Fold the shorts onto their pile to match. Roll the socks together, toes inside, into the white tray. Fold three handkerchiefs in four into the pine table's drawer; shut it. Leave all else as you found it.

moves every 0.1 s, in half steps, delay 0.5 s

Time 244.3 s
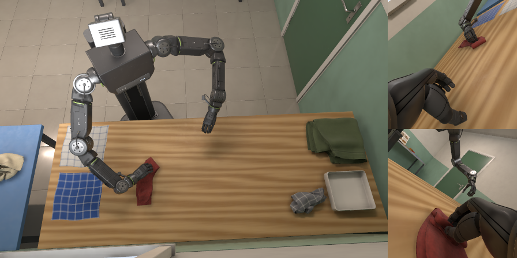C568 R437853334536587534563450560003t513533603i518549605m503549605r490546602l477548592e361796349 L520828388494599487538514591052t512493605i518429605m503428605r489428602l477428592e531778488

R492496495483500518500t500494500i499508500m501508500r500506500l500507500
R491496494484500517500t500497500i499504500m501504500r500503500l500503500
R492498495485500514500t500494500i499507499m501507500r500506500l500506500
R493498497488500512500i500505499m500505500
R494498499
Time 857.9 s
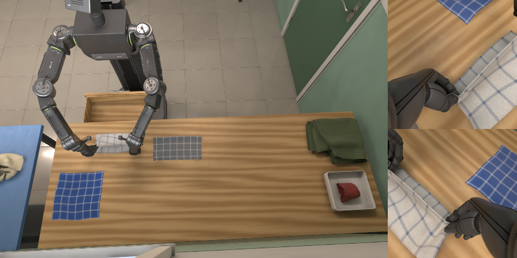C568 R359845363510577563520561423000t514536605i523542605m504540607r489538603l477540592e315769415 L413850366484577562513439578000t513460602i518454605m503454604r489458603l477456592e453773420

R499522503 L499510503497500499500
R499518503 L499508503
R499514503497502499500 L499506503
R499508503 L501504502498500501500
Re507498500
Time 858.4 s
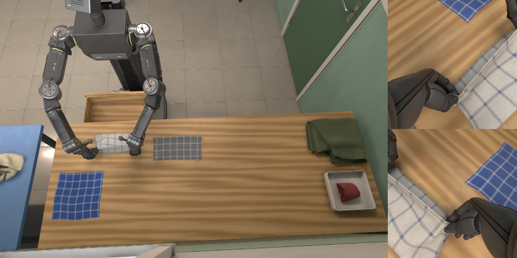C568 R359850360511577563520560423000t514537605i523542605m504540607r489538603l477540592e320774415 L413852365484577562513440579000t513460602i518454605m503454604r489458603l477456592e452774420

hold
hold
hold
hold
R499498503494500501500t500517494i494491496m500495497r500501500l500501500 L501498502494498499500t501495498r500499500l500499500
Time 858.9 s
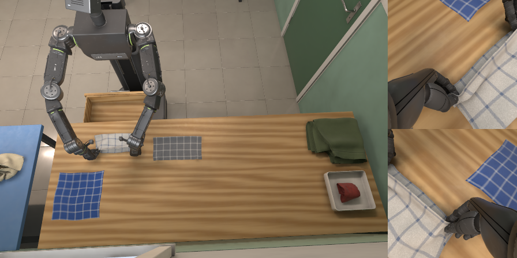C568 R359853360511578562520559422000t514536605i523542605m504540607r489538603l477540592e321776415 L413854365484578561513441580000t513460602i518454605m503454604r489458603l477456592e452775420

R500498500488502500500t499511496i494493497m500497497l500502500 L500498500488498500500t500501500i499502499m500499500r500497500l499497500e512484500
R500498500483504499500t499499499i496501500m500505499r500507500l501506500 L499496498481496500500t499508502i500498500m500498501r500494500l500495500
R502498499477504498500i498499500m500501499r500503500l500504500 L499498498477496500500t499511503i500496500m500496501r500493500l499493500
R501496497475506497500t500495499i498503499m500506499r500507500l500505500 L501496497475494501500t500512503i500495501m500496501r500493500l500494500
R502496496473506498500t501497499i498501499m500503500r500503500 L501498497475494501500l500495500
R501498497475506497500t501492499i498508499m501509500r500507500l500506500 L501496494475494501500i500496500m500496500r500496500l500495500
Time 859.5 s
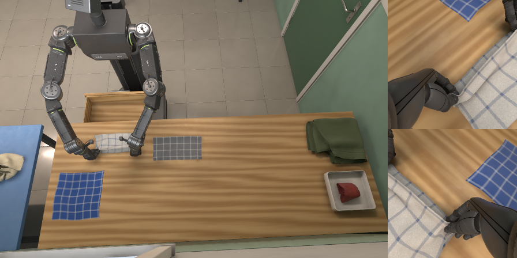C568 R359853360511579561519558421000t514537605i522542605m504540606r489538603l477540592e321775415 L413854365484578560513441580000t513460602i518454605m503454604r489457603l477456592e452775420

R501496497477504498500t501495499i499504499m500503500r500503500l500504500 L501498497477494500500i500499500m500498500l500497500
R501498497479504496500t500493500i500507500m500507500r500508500l500505500 L500496496477496500500t500503500i500496500m500495500r500496500l500496500
R500496496480504498500t500497500i501503500m500503500r500505500l500505500 L499498498479496501500t500501499i500499500m500498500r500498500l500499500
R500496496480504498500t500493501i501508501m500508500r500509500l500507500 L501498497481496500500t500505500i500495500m500495500r500495500l500495500
R500496496480504498500t500497501i501503501m500503500r500504500l500506500 L499498498481496500500t500501500i500499500m500499500r500499500l500499500e509494504
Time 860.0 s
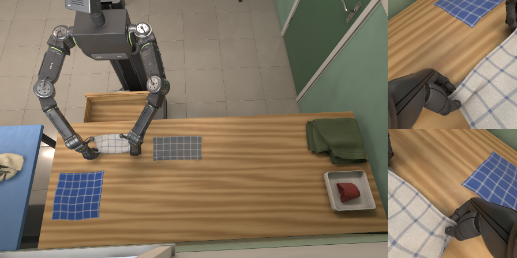C568 R359854358514588546517543411000t512533604i517545605m503546605r489545602l477546592e311770416 L413854363482588545510456589012t513473605i518448606m503449605r489448602l477447592e459769421

R501496497482504497500t500492500i500508500m500507500r500508500l500508500e491498501 L500498500481496500500t500506500i500494500m500494500r500494500l500494500
R501498497483504499500t500498500i500502500m500502500r500502500l500504500 L499496498482496502500t500502500i500498500m500498500r500499500l500498500e513502506
R502498499483504499500t500493500i500507500m500507500r500506500l500507500e489508505 L502496499484496501500t500507500i500494500m500494500r500494500l500493500
R500496500483502499500t500498500i500501500m500501500r500501500l500502500 L502496499484498501500t500502500i500499500m500499500r500499500l500499500e513508506
R499494503487502501500t500494500i500505500m500506500r500506500l500506500 L502494499485498498500t500506500i500495500m500495500r500495500l500495500
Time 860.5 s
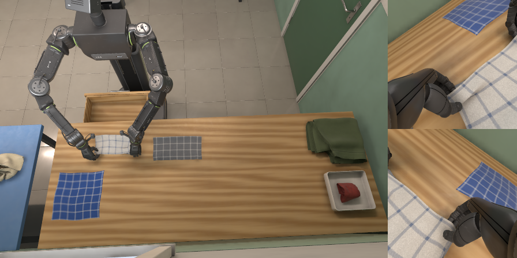C568 R359854356516593533515530406015t513526604i518553605m503553605r489554602l477554592e308768416 L413854361481593531507470595018t513476604i518445605m503445605r489444603l477443592e462766422

R500492504488502503500t500498500i500501500m500501500r500502500l500502500 L499492498488498496500t500501500i500499500m500499500r500499500l500499500e508510505
R500486504488502507500t500496500i500504500m500504500r500504500l500504500 L502486499490498492500t500504500i500496500m500496500r500496500l500496500e503506501
R499478503487502510500t500498500i500502500r500501500 L504478500491498489500t500501500i500499500m500499500r500499500l501499500
R498470504488500512500t500497500i500503500m500503500r500502500l500502500 L509470499490498487500t500503500i500497500m500497500r500497500l501498500
R495462503490500514500r500502500l500502500 L509462499490500487500
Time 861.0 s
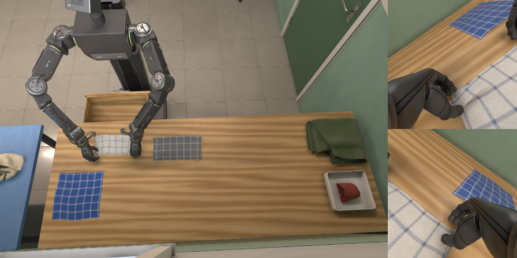C568 R359853355518596520513518402030t513518604i518561606m503561605r489561603l477563592e305767417 L413854360480596519504482598031t513482605i518439606m503439605r489439603l476436592e464765422

R493458504491500512500 L511458498490500487500l500498500
R493454504491502512500t500499500i500501500m500501500 L513454499490500487500t500502500i500498500m500499500r500498500
R493454504492502510500t500499500i500501500 L513454499493500488500i500499500
R493454504492500510500i500502500m500501500r500501500l500501500 L514454501493500488500i500499500m500499500l500499500
R492456502492500510500t500499500i500501500 L513456499494500490500e500468500
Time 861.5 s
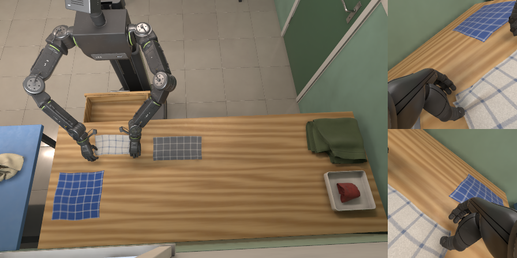C568 R359850355513599511511509401038t513514604i518565606m503565605r489565603l477567592e304764417 L414850359486598510502490599037t512485605i518436606m503436605r489436603l477434592e466765423

R492458502494500509500t500498500i500501500m500501500r500502500l500501500 L512460500495498491500t500501500i500499500m500499500r500499500l500499500
R495466503495500508500e503472501 L510466501496498493500m500499500
R497474502497500507500t500499500e503478501 L507474500496500493500
R499484503 L506484501
R499490503
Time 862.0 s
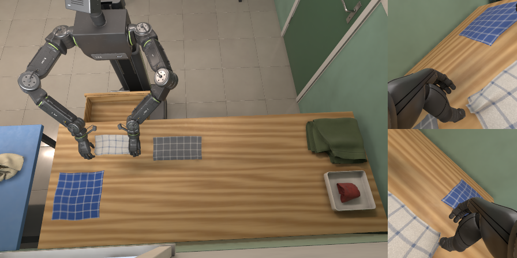C568 R357841355505600504510503401041t512513604i518566606m503566605r489566602l477568592e301759418 L417841358495600504501496600042t512488605i518434606m503434605r489433603l477432592e469759424

hold
hold
R506502506500494500500t500498500i500502500m500502500r500501500l500502500 L501496506498506501500
R512502509500486500500i500503500m500503500r500502500l500503500 L505494511498512501500
R519504512500478500500t500497500i500504500m500503500r500503500l500503500 L508494516497518502500
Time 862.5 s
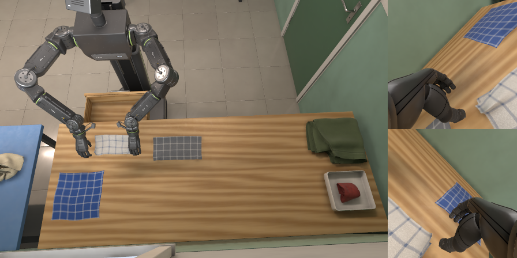C568 R356834355500600500510500400043t512511604i518567606m503567605r489568602l477569592e301753419 L419835358500600500501500600043t512489605i518433606m503433605r489432603l477431592e470754425

R523506514500474500500i500502500 L509494518497522502500
R524506516499472498500t500497500i500503500m500503500r500503500l500502500 L510492520495526503500
R527508516499470498500 L511492521495528503500
R528508515499466498500t500496500i500504500m500504500r500503500l500503499 L514490522494530501500
R529508517500464500500i500502500m500502500 L512490523494532501500
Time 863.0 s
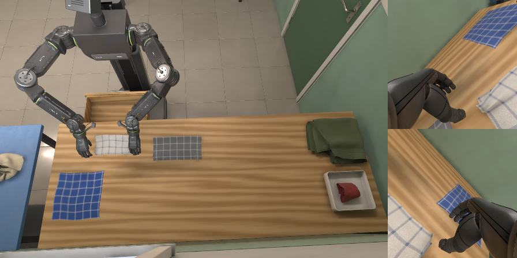C568 R357835356499600500516500401048t512509604i518570606m503570605r489570602l477572592e301754419 L419834359500600499507501600043t512489605i518433606m503433605r489432603l477431592e472753426

R532508518500462500500t500496500i500503500m500503500r500504500l500503499e505512497 L513490525494534501500e536502525
R532508518500462500500e503518498 L513490525493536504500e541508529
R532508518500460500500t500496500i500504500m500504500r500504500l500505498e505516497 L514490527493536504500e538508528
R530510519500458500500e510512496 L514490527493538504500e532500525
R530510519499458498500t500497500i500503500m500504500r500503500l500504498 L513492529495538503500e525492522
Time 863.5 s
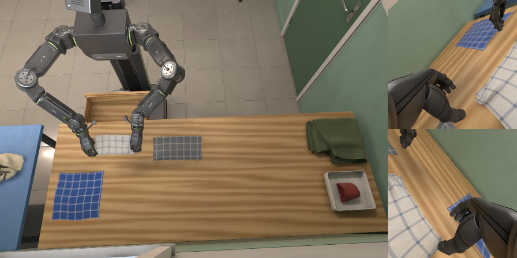C568 R362837358500600500536500407055t512506604i518573606m503573605r489573603l477574592e301754419 L421833362498600496524504597043t512489605i518433606m503433605r489432603l477431592e478753429

R529512520499458498500t500497500i500502500e513512494 L513492529495538503500e523486521
R528510518499460498500t500497500i500503500m500503500r500503500l499506498e513514494 L511490529493536504500e519482519
R525510518499462498500t501497500i500503500m500503500e513518494 L513490529493536504500e514482515
R524510516500464500500t501497500i500503500m500503500r500503500l499505498 L512490530494532506500e514488515
R524512516500468500500i500503500m500503500r500503500 L511492533496530505500e528516527
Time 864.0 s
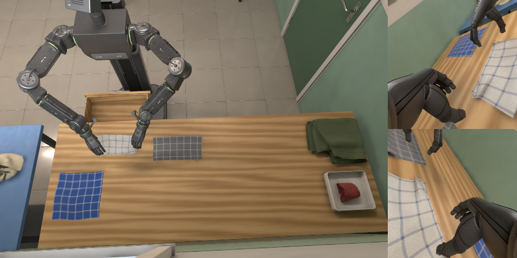C568 R369839362499600500561501421064t512501604i518578606m503578605r489578603l477576591e302757418 L424831367495600492549510587043t512489605i518433606m503433605r489432603l477431592e486753435

R525512518500472500500t500498500r500503500l500503499 L510492536496528505500e535534535
R525514518499474498500t500497500i500502500m500503500r501503500l500503499 L511492540497528507500
R525514518499474498500i500502500 L513490544497528507500
R525514518499472498500t500498500i500502500m500503500r500503499l500502499 L513490544495530508500
R522516517499470498500t500498500i500502500l500502499 L513490544495532508500
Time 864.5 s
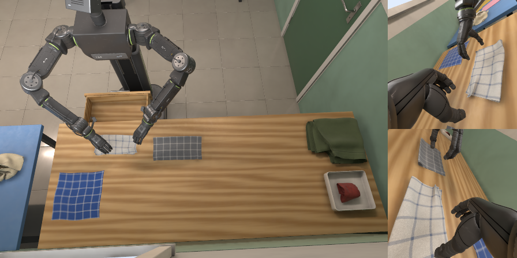C568 R375841365500600500581500441073t513496604i518582606m503582605r489582603l476582589e304759417 L427829373489599490569515571043t512489605i518433606m503433605r489432603l477431592e491750440

R519518516499466498500t500498499i500502499m500503500r500503500l500502499 L512492542496536509500
R516518514499462498500t500498499l500502499 L511490540495540510500
R515520512500458500500r500502500 L510492536493544511500
R511520510500456500500t500498500i500502500m500502500r500502500 L510492531494546513500
R507522507499458498500 L509494525494546513500
